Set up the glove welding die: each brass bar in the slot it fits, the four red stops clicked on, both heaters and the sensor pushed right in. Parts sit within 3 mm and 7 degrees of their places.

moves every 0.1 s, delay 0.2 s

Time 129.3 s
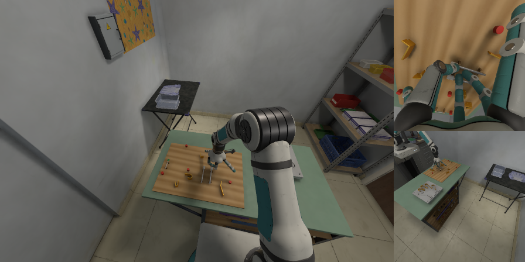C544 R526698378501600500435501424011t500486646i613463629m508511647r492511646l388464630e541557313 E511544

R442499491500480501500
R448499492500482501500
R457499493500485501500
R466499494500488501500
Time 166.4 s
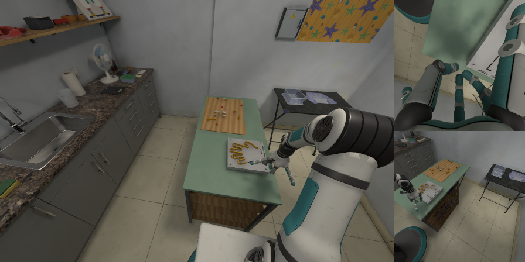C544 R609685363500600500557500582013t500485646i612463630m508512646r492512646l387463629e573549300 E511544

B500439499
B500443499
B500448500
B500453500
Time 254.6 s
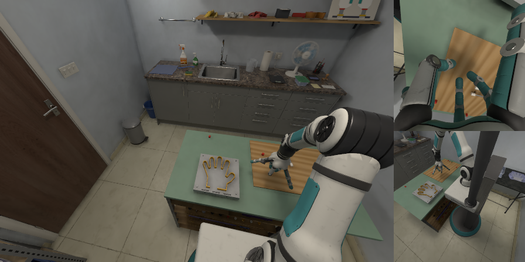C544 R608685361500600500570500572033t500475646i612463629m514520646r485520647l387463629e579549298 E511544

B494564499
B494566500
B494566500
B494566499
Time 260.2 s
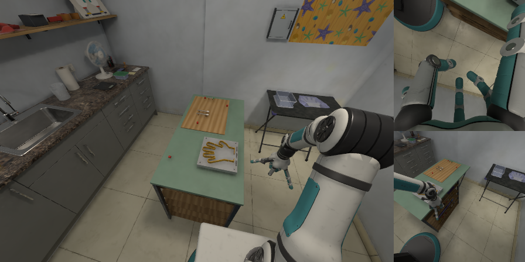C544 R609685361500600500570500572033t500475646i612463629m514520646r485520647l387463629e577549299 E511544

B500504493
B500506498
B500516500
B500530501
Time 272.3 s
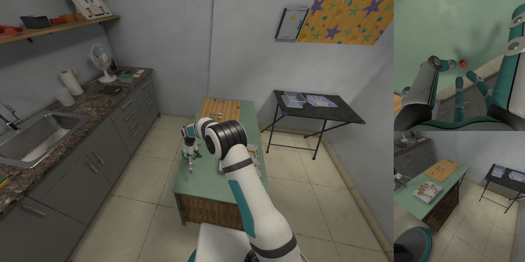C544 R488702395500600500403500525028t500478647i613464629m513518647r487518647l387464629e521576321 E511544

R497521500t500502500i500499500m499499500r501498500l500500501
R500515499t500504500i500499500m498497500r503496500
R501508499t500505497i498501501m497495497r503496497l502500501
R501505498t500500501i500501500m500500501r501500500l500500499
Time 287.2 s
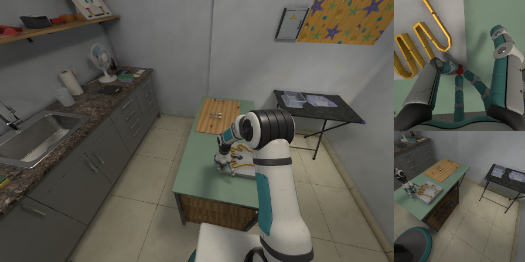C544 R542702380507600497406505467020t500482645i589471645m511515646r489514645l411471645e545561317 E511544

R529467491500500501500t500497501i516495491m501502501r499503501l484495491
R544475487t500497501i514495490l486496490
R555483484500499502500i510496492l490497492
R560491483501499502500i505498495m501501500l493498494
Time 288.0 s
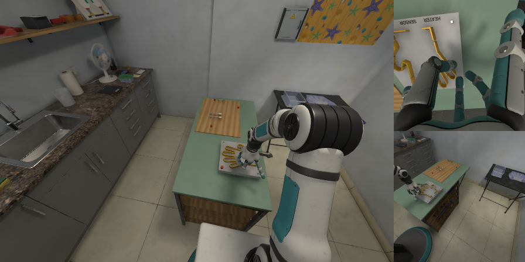C544 R577685371503600499406502466027t500478646i608465633m513517646r488518646l388464630e560548303 E511544

R547499486500500501500i503499497
R539499488
R531499490501500500500i504499496
R522499493
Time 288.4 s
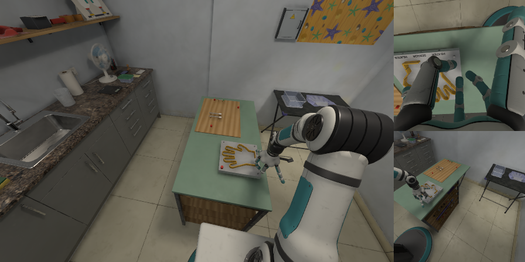C544 R600685364500600500406500465028t500478646i610464632m513518646r488518646l387463629e571548300 E511544

R514500495500500500500
R507500497
R503499499
R501499499
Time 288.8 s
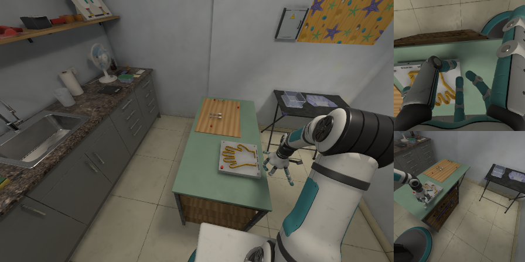C544 R608685362500600500406500465028t500478646i611464631m513518646r488518646l387463629e576549299 E511544

hold
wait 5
R499500499
hold
hold
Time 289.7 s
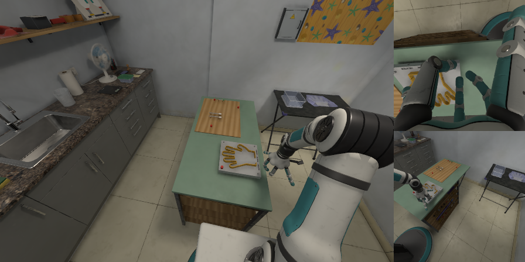C544 R609685362500600500406500465028t500478646i611464631m513518646r488518646l387463629e576549299 E511544

hold
B500496500
B499486500
R502499499 B497472501
B496459501
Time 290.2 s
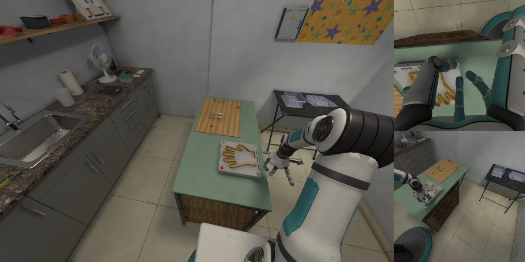C544 R609686362500600500406500465028t500478646i611464631m513518646r488518646l387463629e577549299 E511544

B496450501
B496446501
B495446501
B496451501
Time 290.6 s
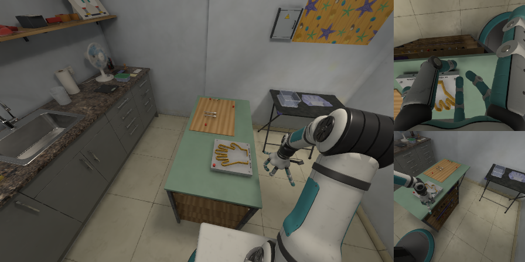C544 R610685362500600500406500465028t500478646i611464631m513518646r487518646l387463629e577549299 E511544

B497460501
B498472501
B498486500
B499495502
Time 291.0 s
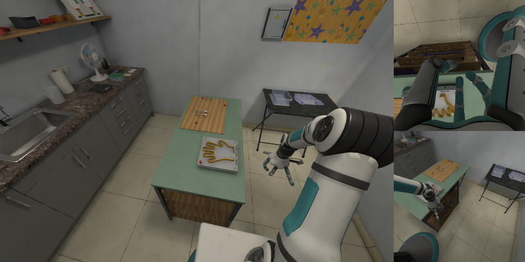C544 R608686362500600500406500465028t500478646i611464631m513518646r487518646l387463629e575549300 E511544

B500496507
B501491514
B500486521
B500481527
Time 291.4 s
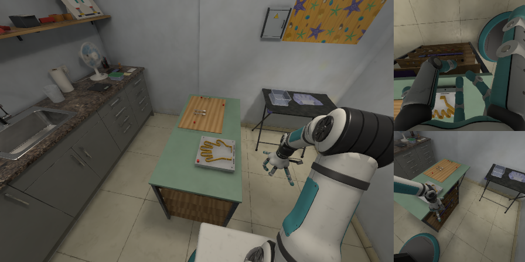C544 R609685362500600500406500465028t500478646i611464631m513518646r487518646l387463629e577549299 E511544

B501477534
B501473540
B501470545
B502466551
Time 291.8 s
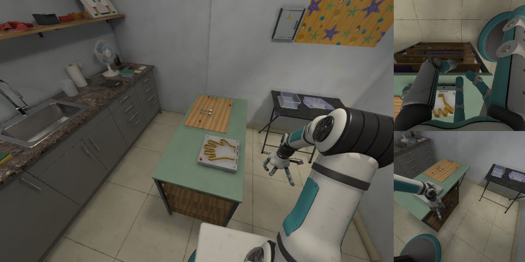C544 R609685362500600500406500465028t500478646i611464631m513518646r487518646l387463629e577549299 E511544

B502462557
B502459561
B503457565
B503454569
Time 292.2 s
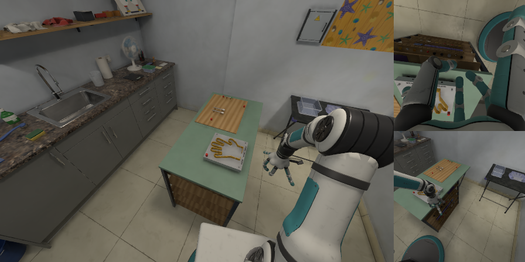C544 R609685362500600500406500465028t500478646i611464631m513518646r487518646l387463629e577549299 E511544

B503451573
B504449576
B504448578
B504447580
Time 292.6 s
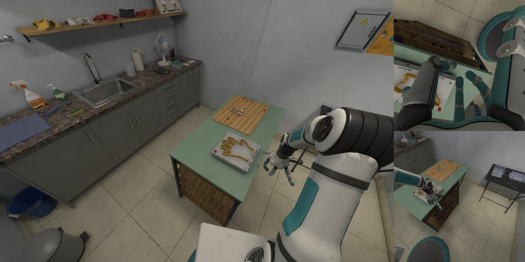C544 R609686362500600500406500465028t500478646i611464631m513518646r487518646l387463629e577549299 E511544

B504446582
B504445582
B504445582
B504445583
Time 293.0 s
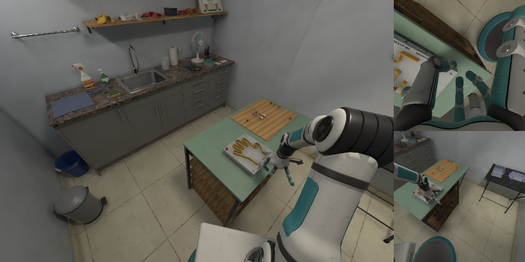C544 R609686362500600500406500465028t500478646i611464631m513518646r487518646l387463629e577549300 E511544

B504445582
B504446580
B504448578
B504450576
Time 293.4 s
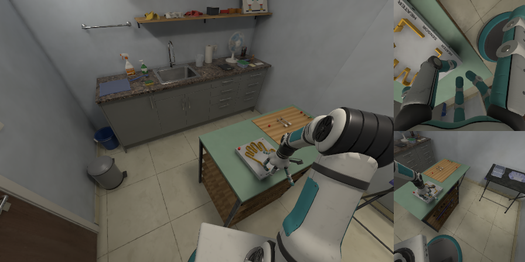C544 R609686362500600500406500465028t500478646i611464631m513518646r487518646l387463629e576549300 E511544

B504451573
B503453570
B502456566
B502460561
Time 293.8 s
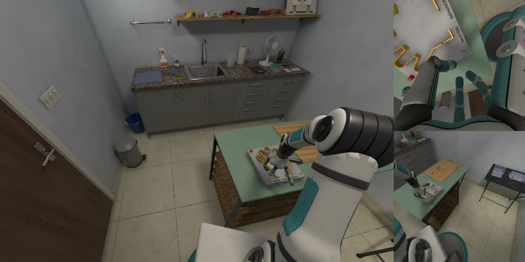C544 R609686362500600500406500465028t500478646i611464631m513518646r487518646l387463629e576549300 E511544

B502463556
B502466551
B502469546
B501473541
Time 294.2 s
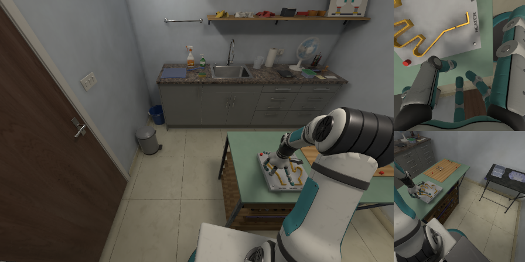C544 R609686362500600500406500465028t500478646i611464631m513518646r487518646l387463629e576549300 E511544

B500477534
B500481528
B501486521
B501491515
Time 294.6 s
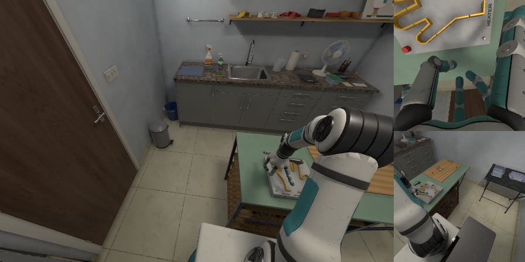C544 R608686362500600500406500465028t500478646i611464631m513518646r487518646l387463629e576549299 E511544

B500495508
B500496502
B500492500
B500482500
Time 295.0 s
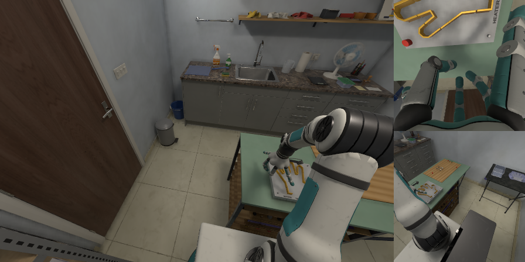C544 R608686362500600500406500465028t500478646i611464631m513518646r487518646l387463629e576549299 E511544

B500472500
B500463500
B500454500
B500447500
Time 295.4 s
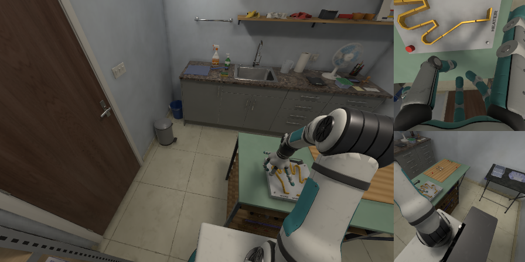C544 R610685362500600500406500465028t500478646i611464631m513518646r487518646l387463629e578549299 E511544

B500442500
B500438500
B500435500
B500434500
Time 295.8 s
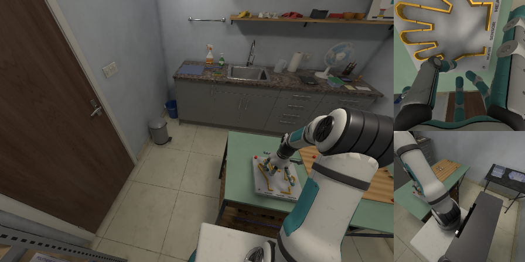C544 R609686362500600500406500465028t500478646i611464631m513518646r487518646l387463629e577549299 E511544

B500434500
B500435500
B499439500
B499444500
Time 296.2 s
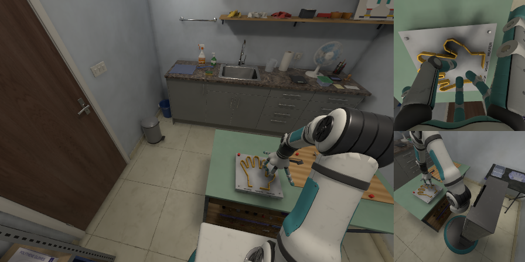C544 R609686362500600500406500465028t500478646i611464631m513518646r487518646l387463629e576549299 E511544

B500450500
B500457500
B500465500
B500474500
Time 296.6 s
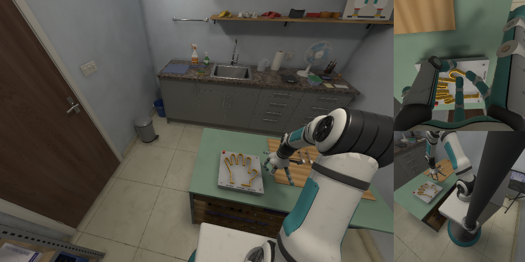C544 R608686362500600500406500465028t500478646i611464631m513518646r487518646l387463629e576549300 E511544

B500484500
B500493500
hold
hold
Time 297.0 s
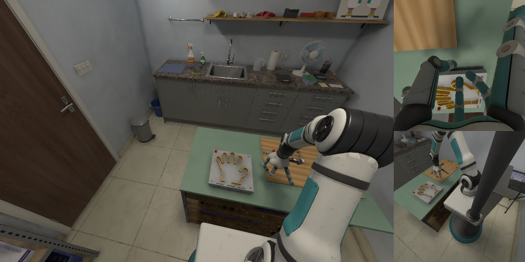C544 R608686362500600500406500465028t500478646i611464631m513518646r487518646l387463629e575549299 E511544

hold
hold
hold
B501495500
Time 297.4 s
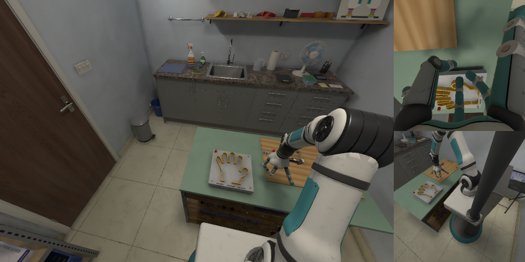C544 R609685362500600500406500465028t500478646i611464631m513518646r487518646l387463629e577549299 E511544

B502487500
B503478500
B505469500
B507461501
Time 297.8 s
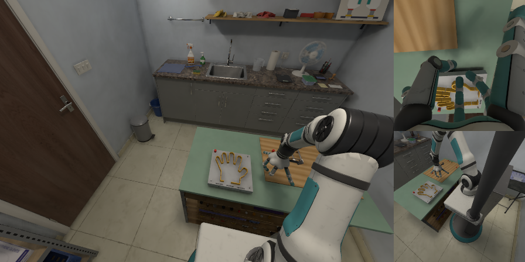C544 R609685362501600500406501465028t500478646i611464631m513518646r487518646l387463629e578549299 E511544

B507454501
B508448501
B509443500
B510438500
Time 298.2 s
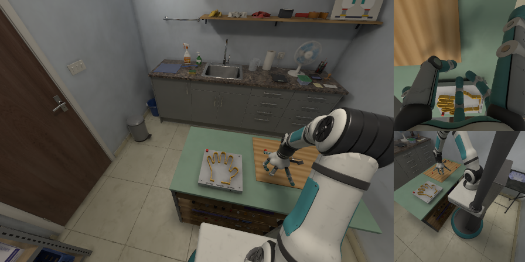C544 R609686362500600500406500465028t500478646i611464631m513518646r487518646l387463629e577549299 E511544

B510435501
B511434501
B511434501
B510434501
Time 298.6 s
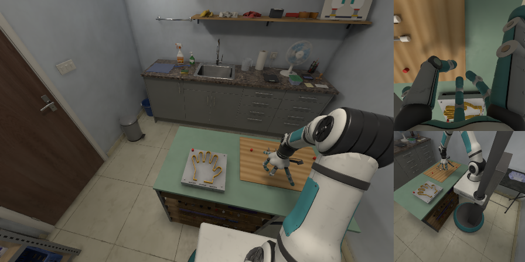C544 R609686362500600500406500465028t500478646i611464631m513518646r487518646l387463629e577549299 E511544

B510436500
B510440500
B509445501
B508450501
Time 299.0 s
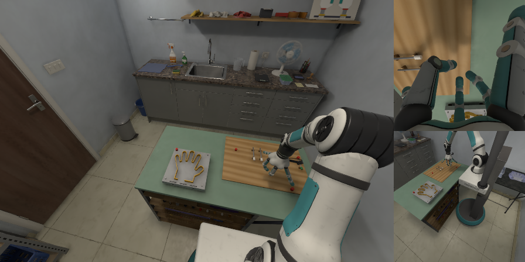C544 R608686362500600500406500465028t500478646i611464631m513518646r487518646l387463629e576549299 E511544

B507456500
B505464500
B504472500
B503481500
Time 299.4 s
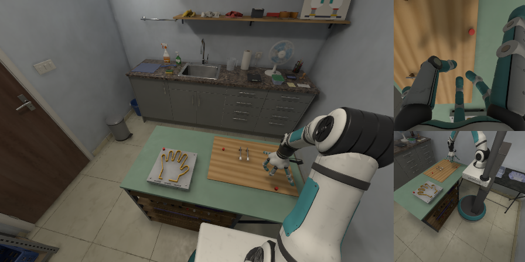C544 R608686362500600500406500465028t500478646i611464631m513518646r487518646l387463629e576549299 E511544

B502490500
hold
hold
hold
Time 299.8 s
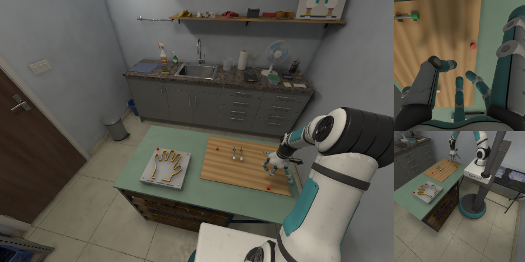C544 R608686362500600500406500465028t500478646i611464631m513518646r487518646l387463629e575549299 E511544

hold
hold
R502501496
R504503492
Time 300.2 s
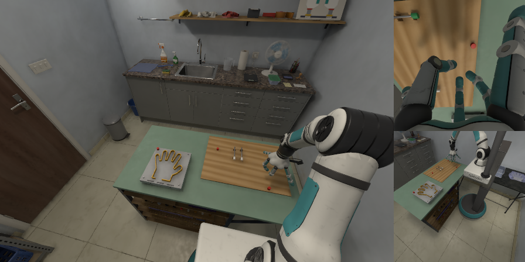C544 R609685362500600500406500465028t500478646i611464631m513518646r487518646l387463629e576549299 E511544

R506510486
R509517482500499500500
R509522483
R507524487
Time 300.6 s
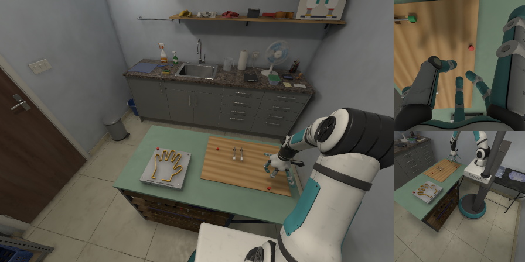C544 R610688359500600500406500465028t500478646i611464631m513518646r487518646l387463629e578549299 E511544

R504523491
R501521495
R500515498
R500508499
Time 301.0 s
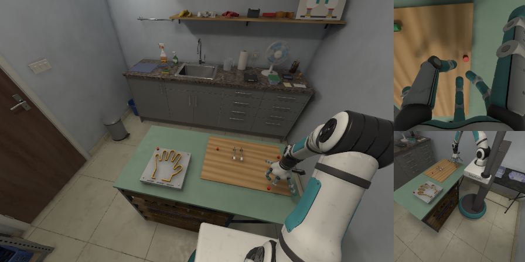C544 R613698353500600500407500464028t500478646i611464631m513518646r488518646l387463629e582553302 E511544

R500502499
hold
hold
hold
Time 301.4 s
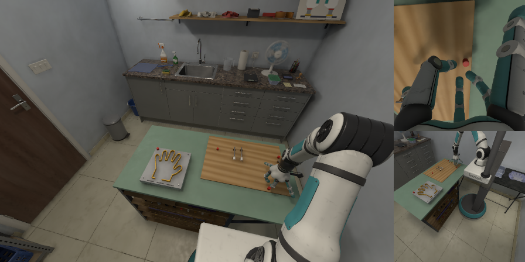C544 R613703353500600500407500464028t500478646i611464631m513518646r487518646l387463629e584556304 E511544

hold
R499500496
R497503493
R495509491
R494516490
R495520492
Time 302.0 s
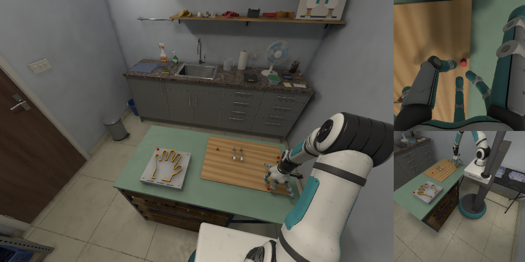C544 R612704351500600500407500464028t500478646i611464631m513518646r487518646l387463629e584556304 E511544

R498519496500501500500
R500513499
R500507499t500501500i502499498m499499500r500499500
R500503499t500504500m497497500r502496500
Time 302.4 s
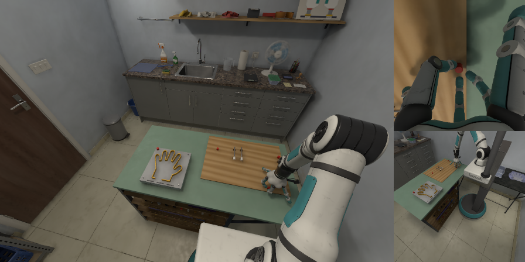C544 R611713349500600500406500465028t500478646i611464631m513518646r488518646l387463629e586560307 E511544

R500501499
Rt500504500m497496500r503496500
Rt500504500m497496500r503496500
Rt500504500m497496500r503496500
